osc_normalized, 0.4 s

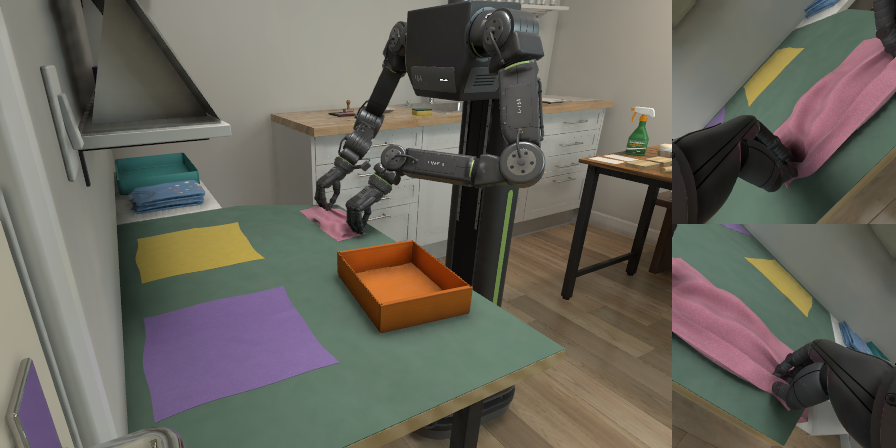R 396 -105 13, 3 0 -100, 100 -4 3, 0, tips 16 37 102, 23 48 106, 3 50 105, -11 43 102, -23 44 92. L 401 94 13, 2 0 -100, -100 7 -2, 0, tips 13 -28 104, 18 -39 105, 5 -40 105, -10 -38 102, -23 -40 92. Base. Camera 876 1014 435, -38 -85 -37, -91 41 -1

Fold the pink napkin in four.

[-0.018, 0.001, -0.005, 0.000, 0.000, 0.000, 1.00, 0.000, 0.000, 0.000, -0.002, -0.012, -0.007, 0.000, 0.000, 0.000, -0.001, -0.008, 0.004, 0.000, 0.000, 0.000, -0.020, 0.001, 0.002, 0.000, 0.000, 0.000, 1.00, 0.000, 0.000, 0.000, 0.000, 0.000, 0.000, 0.001, 0.009, 0.004, 0.000, 0.000, 0.000, 0.000, 0.000, 0.000, 0.000, 0.000, 0.000]
